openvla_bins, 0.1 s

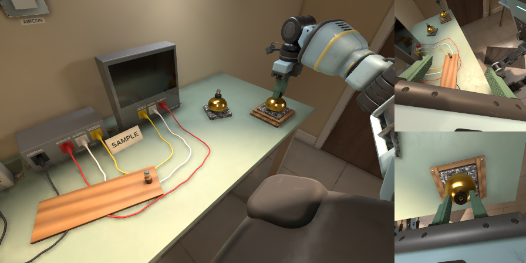R 301 -143 684, 1 77 64, 72 -44 53, 37. L -285 66 141, 71 8 70, 29 87 -39, 110. Base. Camera 1224, 0 -77 -64

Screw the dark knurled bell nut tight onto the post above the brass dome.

127 128 128 128 126 124 86 128 128 128 128 128 128 255 128 128 128
